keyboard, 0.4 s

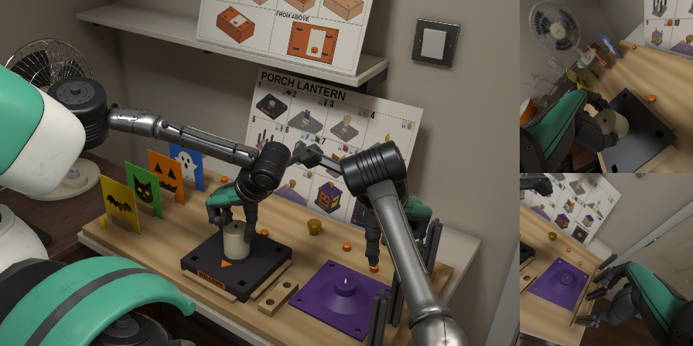R 187 511 621, -1 100 0, 64 1 77, 40, tips 15 19 124, 24 74 125, 6 74 125, -10 40 66, -22 39 60. L -47 618 807, 0 100 0, 71 0 -71, 44, tips 16 -18 124, 23 -77 125, 6 -77 125, -10 -40 63, -21 -39 57. Base. Camera 1556, 0 52 86, 100 0 0

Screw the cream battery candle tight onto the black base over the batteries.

R> x1 L> a1 f1 e46 x15 index 1 2 0 middle 0 2 0 ring 0 0 -3 little 0 0 -2
